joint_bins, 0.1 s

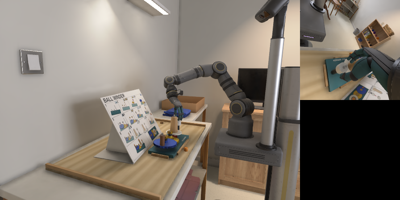R joints 31 33 62 95 7 77 -103, 380 186 129, -1 -2 -100, -65 76 0, 44, tips 12 11 105, 20 67 105, 6 67 105. Torso joints 440. Base. Camera 68 1223 391, 42 -90 -15, -91 -42 1

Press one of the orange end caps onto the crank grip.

132 128 123 125 132 122 136 139 128 128 128 128 128 128 128 128 128 128 128 128 128
